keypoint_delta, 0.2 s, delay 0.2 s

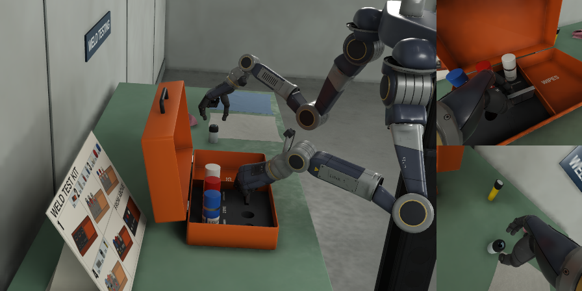R 37 735 1950, 0 100 0, -100 0 0, 55, tips 15 12 125, 23 82 125, 7 82 125, -10 40 66, -21 39 60. L 138 745 1415, -2 87 50, 100 5 -5, 4, tips 15 -36 124, 22 -56 125, 7 -54 126, -10 -43 56, -22 -41 51. Base. Camera 837, 3 40 92, 100 -7 0

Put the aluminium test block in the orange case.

R500500500505500500496500500t500500500i500500500m500500500r500500499l500500500 L498505501496499501505499500t501469485i498517492m498518489r500500500l500500500 B500500500
